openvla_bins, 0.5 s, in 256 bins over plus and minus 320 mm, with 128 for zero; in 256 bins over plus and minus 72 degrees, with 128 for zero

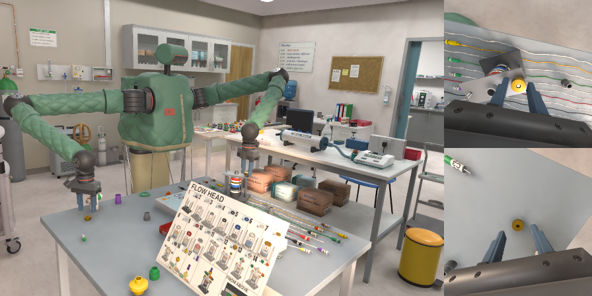R -563 253 1346, -5 97 23, -97 -10 22, 50. L 125 122 1628, -6 97 24, 67 21 -71, 36. Base. Camera 642, 5 -97 -23

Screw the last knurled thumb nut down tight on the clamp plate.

128 128 128 128 128 128 116 128 128 128 128 124 127 30 128 128 128
